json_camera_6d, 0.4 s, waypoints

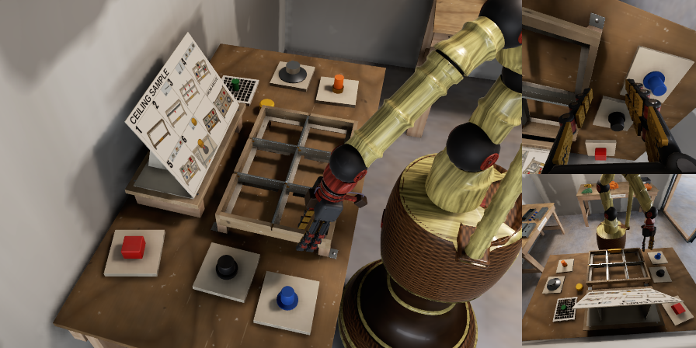R 113 154 1222, -27 64 72, 5 76 -65, 56. Base. Camera 1978, -2 -66 -75
{"arm": {"position": [0.113, 0.154, 1.222], "rotation": [0.961, 0.136, 0.239, 0.055, 0.756, -0.652], "gripper": 0.056}, "base": [0.000, 0.000, 0.000]}

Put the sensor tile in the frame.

{"arm": {"position": [0.089, 0.247, 1.165], "rotation": [0.934, 0.022, 0.357, 0.229, 0.731, -0.643], "gripper": 0.056}, "base": [0.000, 0.000, 0.000]}
